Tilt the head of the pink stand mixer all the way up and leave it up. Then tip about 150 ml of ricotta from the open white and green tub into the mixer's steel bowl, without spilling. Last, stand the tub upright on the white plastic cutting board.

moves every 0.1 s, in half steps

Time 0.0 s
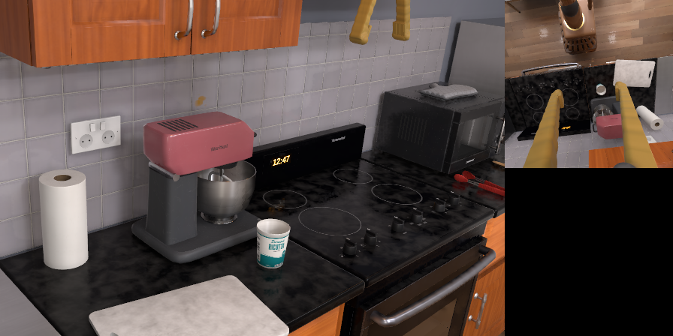C521 R575540576500600500427500431140

hold
R496504500
R492508500500502502495
R482520500502506504500
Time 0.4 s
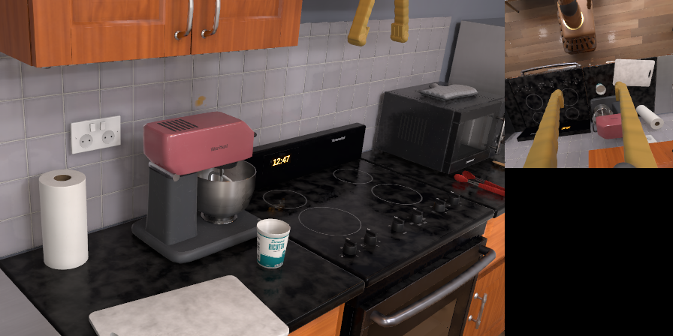C521 R574542576499600500426499432137

R470532498502508506488
R456546500504512508500
R446558503504516510488
R438574505504520514500
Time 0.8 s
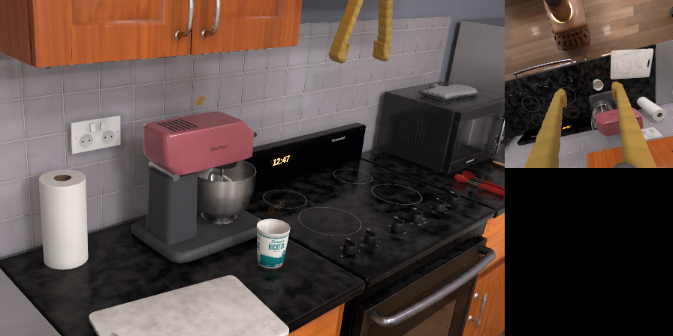C521 R565551576495600503421498439123

R430586509506524518484
R430590517506526522500
R432592529506526526483
R434592541508528528500
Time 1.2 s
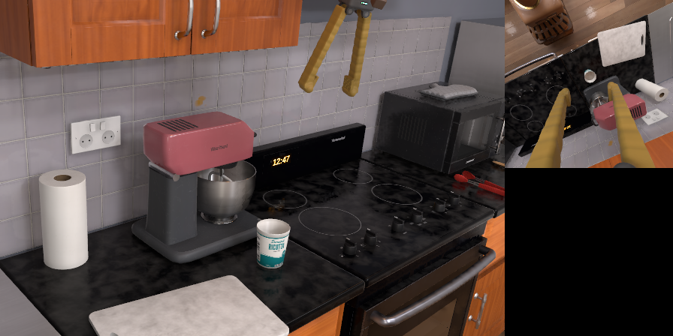C521 R548574581481598510411487457098

R439588551508530530483
R441584557506532534500
R443582563506532538480
R445580567508532540500
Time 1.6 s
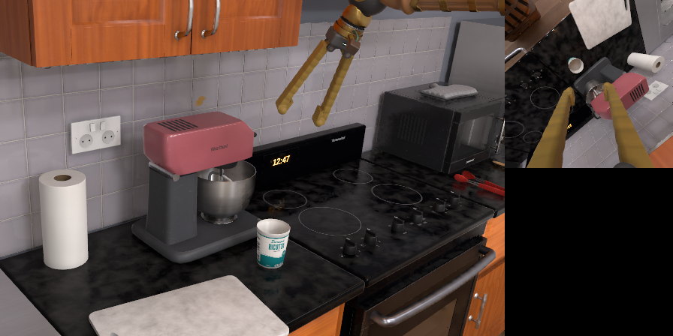C521 R535593594462590520408466478076

R449576565510534542482
R455568560510534544500
R465562554510532546484
R476556548512530546500
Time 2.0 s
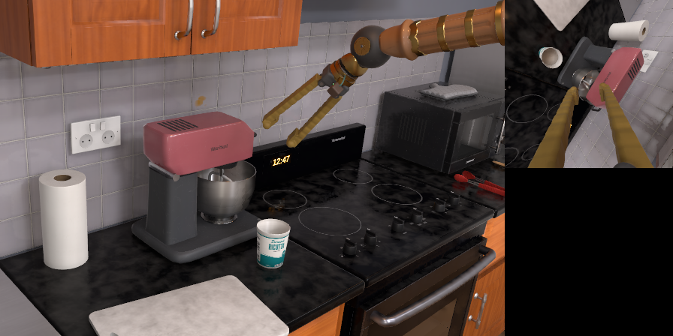C521 R525609607443574536420440497054

R486548542514528546483
R496538538514526546500
R504532534512524546500
R512528530512524546495
